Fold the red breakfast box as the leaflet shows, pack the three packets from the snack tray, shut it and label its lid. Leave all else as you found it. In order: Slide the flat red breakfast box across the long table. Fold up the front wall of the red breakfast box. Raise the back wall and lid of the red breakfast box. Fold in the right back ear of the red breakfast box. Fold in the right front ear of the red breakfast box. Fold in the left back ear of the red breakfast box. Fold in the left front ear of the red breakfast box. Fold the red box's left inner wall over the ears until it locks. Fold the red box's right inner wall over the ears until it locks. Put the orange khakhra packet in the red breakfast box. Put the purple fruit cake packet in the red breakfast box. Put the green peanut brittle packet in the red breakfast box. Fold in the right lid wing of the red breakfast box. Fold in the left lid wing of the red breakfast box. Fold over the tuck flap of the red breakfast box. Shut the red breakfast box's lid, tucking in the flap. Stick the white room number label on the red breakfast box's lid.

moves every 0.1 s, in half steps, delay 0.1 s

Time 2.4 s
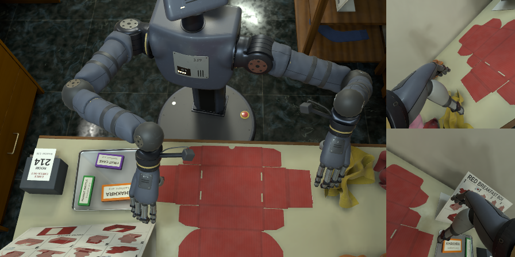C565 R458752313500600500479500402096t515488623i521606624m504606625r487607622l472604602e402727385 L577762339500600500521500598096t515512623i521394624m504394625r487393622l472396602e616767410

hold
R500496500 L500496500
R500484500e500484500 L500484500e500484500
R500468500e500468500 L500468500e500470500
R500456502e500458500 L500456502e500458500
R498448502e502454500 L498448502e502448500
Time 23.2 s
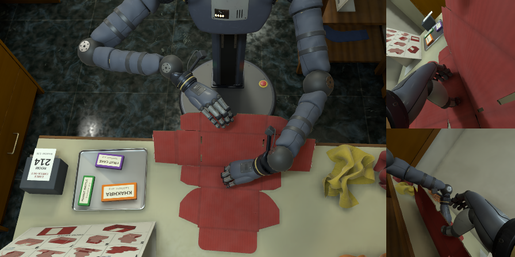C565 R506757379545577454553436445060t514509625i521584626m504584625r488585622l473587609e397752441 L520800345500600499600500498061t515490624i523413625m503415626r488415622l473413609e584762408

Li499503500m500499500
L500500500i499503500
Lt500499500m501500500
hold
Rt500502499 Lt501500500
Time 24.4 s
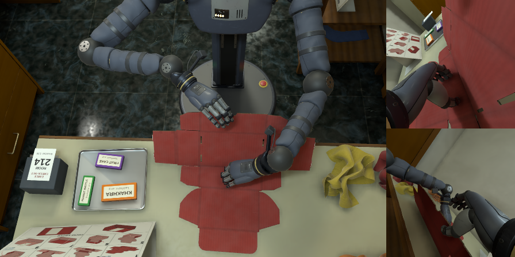C565 R506757379545577454553436445059t515510624i521584626m504584625r488585622l473587609e397751441 L520799345500600499600500499060t515490624i521415625m504415626r488415622l473412609e584762408

R500554546t500501501 Lt501517499i499484499l500493498
R501572558500498500500 Lt500506499i500491499
R503584558 Lt500499500i500501500m500498500l500499500
R503590553 Lt499496501l500498499
R493584550504496500500t500499500 Li500504501
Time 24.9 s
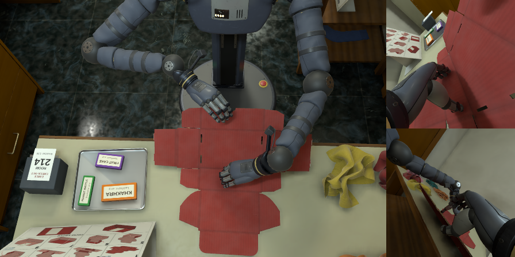C565 R506773391545576454554436446059t515510625i521584626m504584625r488585622l473587609e395763452 L520800345500600499600500499090t516506624i521399625m504403625r488403622l472404606e584762408

R477572550506494503500 Lm500501500
R453538550513492507500 L502496502t500499500
R433502548521490512500 L503492506502500498500
R432472520527496517500 L505480507l499498499
R445456485530506523500 L504466502
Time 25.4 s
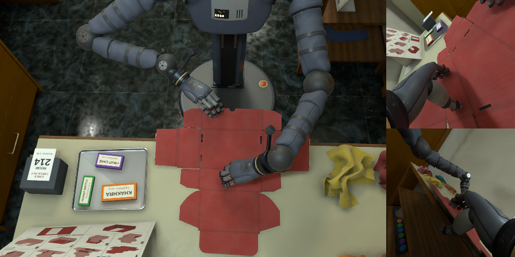C565 R497787405544583464560444444059t515510625i521584626m504584625r488585622l473587609e387758466 L520799345500600500600500499085t515503625i521403626m504403625r488403622l473404607e585762408

R457452462530512525500e496434457 L506458501500498500500
R466464437526518524500 L525456508500490500500
R470478413522524520500 L548456521500482500500
R477486401519528516500 L571474531500474500500
R481492396517530516500 L587494538500470502500
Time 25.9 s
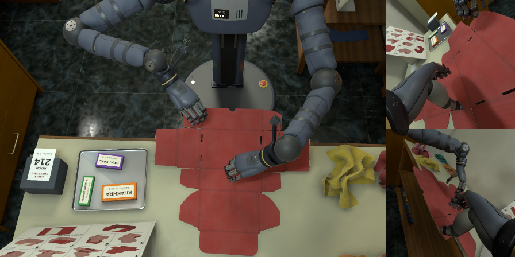C565 R484778393522596483559473424059t515510625i521584626m504584625r488585622l473587609e386743455 L526788348501600500600499506085t515503624i521403626m504403625r488403622l473405607e592760409

R486496394515530513500 L595504541500466502500
R488498394515530511500e551490426 L595502541502466500500
R492498393515530509500 L593502541502466500500
R496498391513528507500 L591506538502464500500
R498500393513528507500 L588526528502460498500
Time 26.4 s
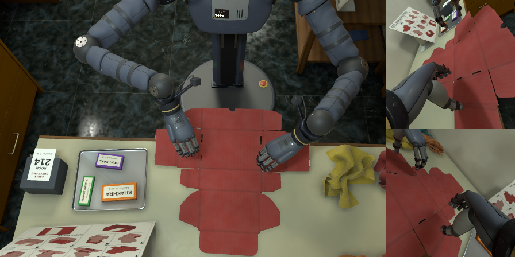C565 R479777364508600495538492408059t515510625i521584626m504584625r488585622l473587609e399741434 L551787359500600499593500537085t515503624i521403626m504403625r488403622l473405607e618766425

R498500391513530507500 L579546517502456498500
R500500390516530505500 L558558505500462498500
R500500392514528505500e594476438 L536558499500472498500
R499502400512526505500e595474449 L516546497500484500500
R498502409512524505500e603472455 L504532498
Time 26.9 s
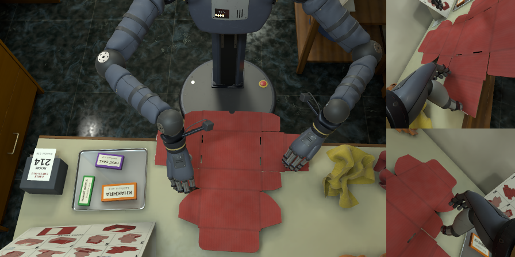C565 R479776336503600509513509401059t515510625i521584626m504584625r488585622l473587609e422737416 L569799363501600500575499566085t515503624i521403626m504403625r488403622l473405607e631768441

R499504424510522505500 L502526500502500498500m499499501
R500516440506516505500
R501526450504512504500 L504526500
R498530454504510502500 Lt500499500m499498502
R501538470502506502500 Lm499497502
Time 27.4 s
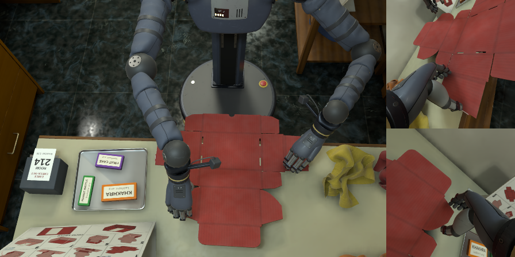C565 R478778318502598518495518402059t515510625i521584626m504584625r488585622l473587609e448731407 L569801362500600499573501568085t515504624i521403626m505405624r488403622l473405607e631769442

R501550486500504502500 Li500500499
R499556492 Lm498497502
R499552494 Lm498497502
R502534496 Lm498496502
Lt500498501i500500501
